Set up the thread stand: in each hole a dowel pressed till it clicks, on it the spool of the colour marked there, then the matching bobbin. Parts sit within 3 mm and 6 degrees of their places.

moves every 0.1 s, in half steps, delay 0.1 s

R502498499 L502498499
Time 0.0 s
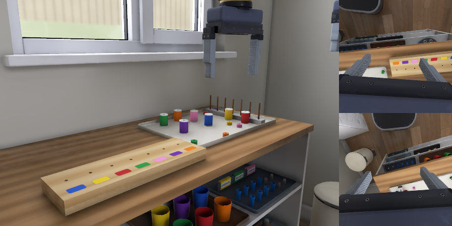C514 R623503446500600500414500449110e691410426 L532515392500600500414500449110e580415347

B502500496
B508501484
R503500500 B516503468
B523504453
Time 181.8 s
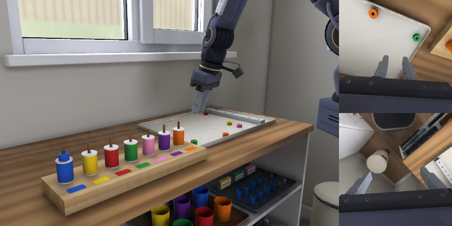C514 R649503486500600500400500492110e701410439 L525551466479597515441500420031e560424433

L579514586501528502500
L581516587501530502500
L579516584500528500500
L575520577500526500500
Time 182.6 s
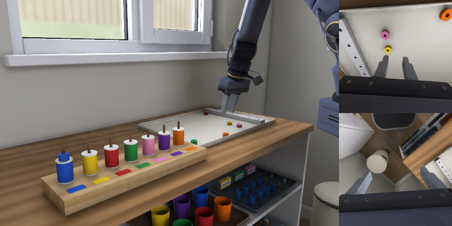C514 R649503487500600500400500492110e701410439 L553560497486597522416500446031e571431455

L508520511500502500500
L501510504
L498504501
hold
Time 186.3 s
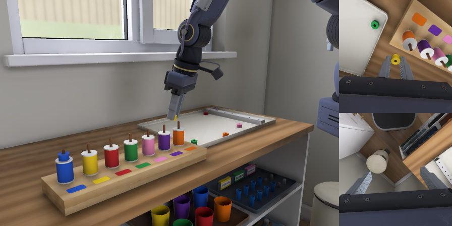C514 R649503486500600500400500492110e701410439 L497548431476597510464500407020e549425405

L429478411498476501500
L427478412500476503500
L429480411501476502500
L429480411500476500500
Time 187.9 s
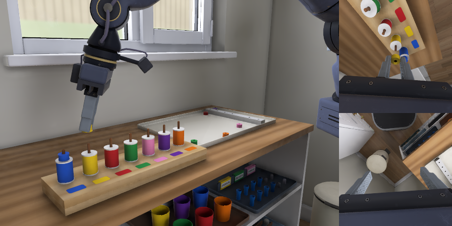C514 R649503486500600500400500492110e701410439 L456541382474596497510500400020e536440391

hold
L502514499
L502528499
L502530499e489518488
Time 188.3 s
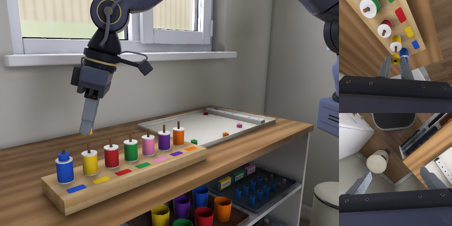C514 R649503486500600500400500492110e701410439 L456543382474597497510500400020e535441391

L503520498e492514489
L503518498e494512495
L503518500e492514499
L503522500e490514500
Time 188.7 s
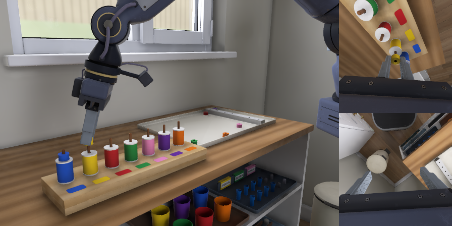C514 R649503486500600500400500492110e701410439 L456548382474596497510500400020e534444390

L502522499
L502516499
L502508499
hold
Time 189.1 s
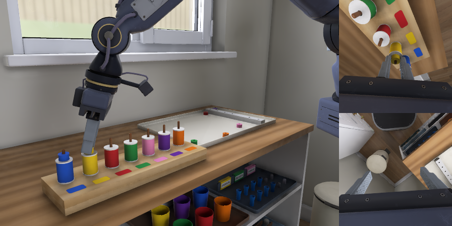C514 R649503486500600500400500492110e701410439 L456553382474596497510500400020e532446389

hold
L502500499502500499511
hold
hold
hold
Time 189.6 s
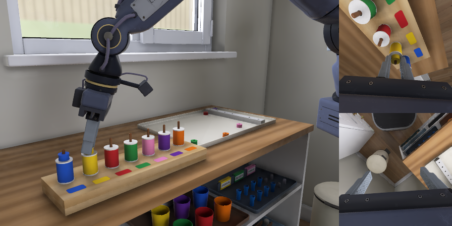C514 R649503486500600500400500492110e701410439 L456553382474597498510500400020e532447389

hold
hold
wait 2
L503474500
L509450506500504500500
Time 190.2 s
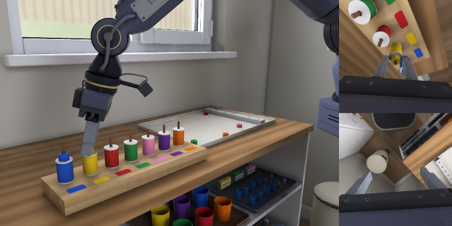C514 R649503486500600500400500492110e701410439 L456553382474597498510500400031e532447389

L523438523500514503500
L541444540500526503500
L551462554500534503500
L558482561501538504500
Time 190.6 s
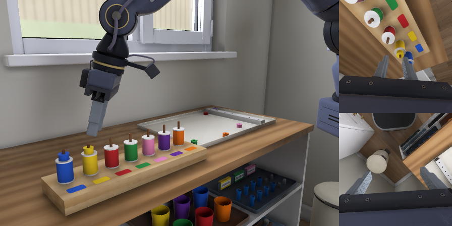C514 R649503486500600500400500492110e701410439 L460542387473596500500500400031e538437390

L559498566502540503500
L558504567501540502500
L560508570501540502500
L558508571502540503500
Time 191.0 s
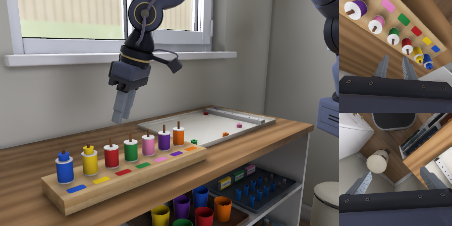C514 R649503486500600500400500492110e701410439 L472541401472596508472500404031e545430391

L558510571502540503500
L559510576502540503500
L560510578501540502500
L557510577501538502500
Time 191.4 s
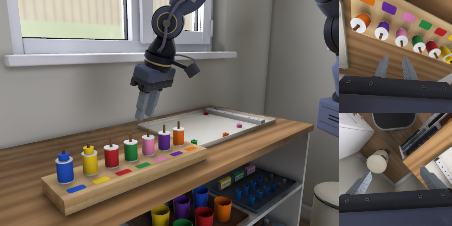C514 R649503486500600500400500492110e701410439 L484543417473595517445500416031e548427392

L558510581504540502500
L559510586504540502500
L559512586503540500500
L557512587503538500500
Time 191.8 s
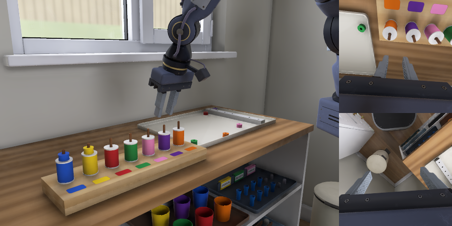C514 R649503486500600500400500492110e701410439 L497546436479594526421500438031e547427396

L555510588504538502500
L557512594504540502500
L557512597503540500500
L556512603503540500500
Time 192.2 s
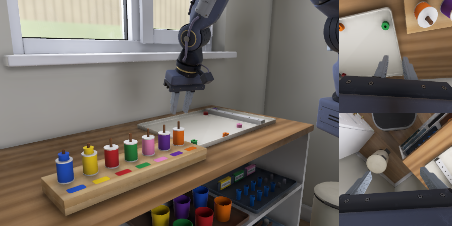C514 R649503486500600500400500492110e701410439 L509549456487593533407500463031e543430402

L553512602504538502500
L554512604504538502500
L551512606503538500500e474538550
L547512604503536500500e474542550
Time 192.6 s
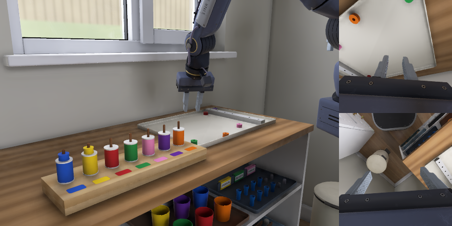C514 R649503486500600500400500492110e701410439 L518552475495593537401499487031e540434411

L544512606504534499500e476546556
L545512608504534499500
L542512607503532500500
L539512607503530500500
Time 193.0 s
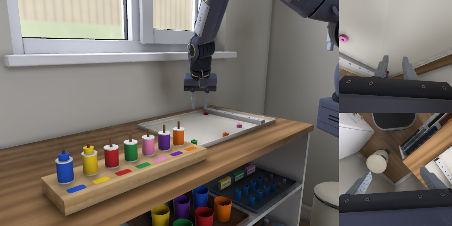C514 R649503486500600500400500492110e701410439 L527555498505592539401500513031e535444423

L535512608503530500500
L533512609503530498500
L528514605503526498500
L523516594503522500500
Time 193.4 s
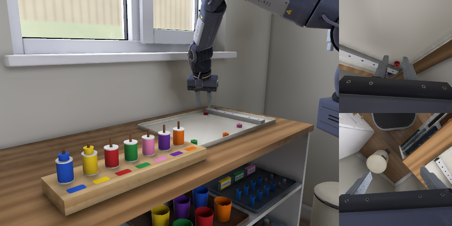C514 R649503486500600500400500492110e701410439 L535558521514591538406500535031e533456437

L518518573501518502500
L514520554503514500500
L511518536503508500500
L508514521
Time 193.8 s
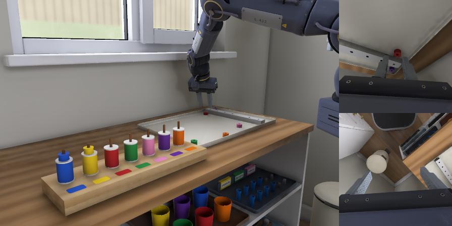C514 R649503487500600500400500492110e701410439 L538562538520591537412500548031e535469449

L505506511
L502502503500500500500
hold
L502498499
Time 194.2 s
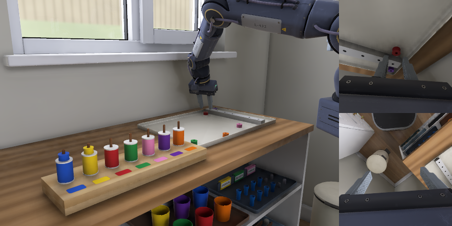C514 R649503486500600500400500492110e701410439 L539565542521591537413500549031e536473452

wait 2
L500510497
L500520497
L500522497
L500516497500500500486
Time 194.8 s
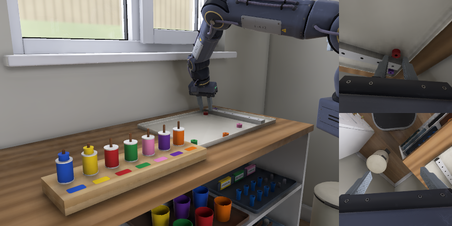C514 R649503486500600500400500492110e701410439 L539567541521591537413500549031e536474453

L500510497
L502508499
hold
hold
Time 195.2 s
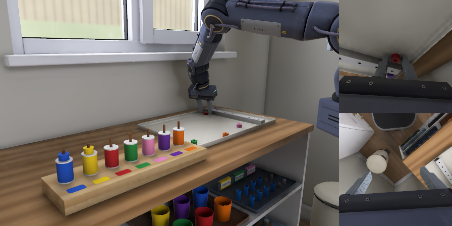C514 R649503486500600500400500492110e701410439 L539570541521591537413500549031e536476453

hold
hold
hold
L496478488500496500496
L490460475500490500500
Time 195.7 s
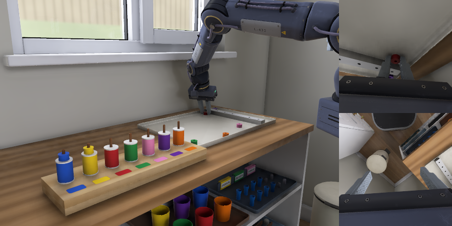C514 R649503486500600500400500492110e701410439 L539570541521591537413500549020e536477453

L475452451501480502500
L466458428500472500500
L457466413500466500500
L455476409500464500500e491440435
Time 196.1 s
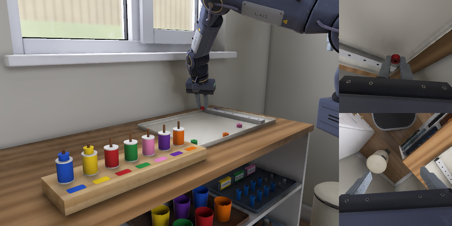C514 R649503486500600500400500492110e701410439 L533561530514591540406500534020e534464445

L453480406500462500500
L453482406499462498500
L454482405499462498500
L454482405500462500500
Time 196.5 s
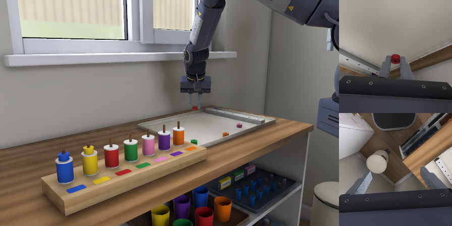C514 R649503486500600500400500492110e701410439 L523558510503591542400500506020e533451432

L454482408500462500500
L452482404500462500500
L456484406500462500500
L453482403498462501500
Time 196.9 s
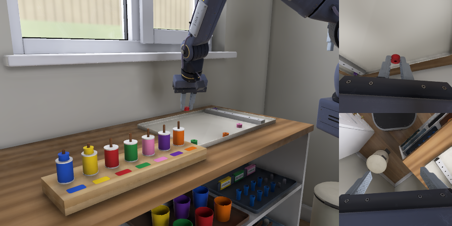C514 R649503486500600500400500492110e701410439 L513554491491590542402500479020e536442421

L454482405498462501500
L452482402500462500500
L455482402500462500500
L454482405500462500500
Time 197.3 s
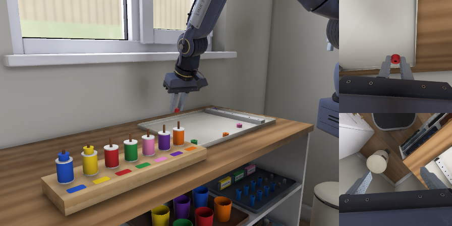C514 R649503486500600500400500492110e701410439 L503551470480591537412500452020e540434412

L454482405500462500500
L455484402500462500500
L454482400500462500500
L456482404500462500500
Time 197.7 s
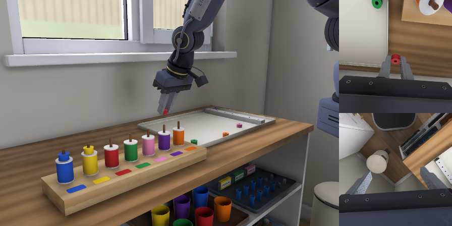C514 R649503486500600500400500492110e701410439 L493548450470591531428500430020e544430404

L454482400500460500500
L454482400500460500500
L455482402500462500500
L455482399498462501500
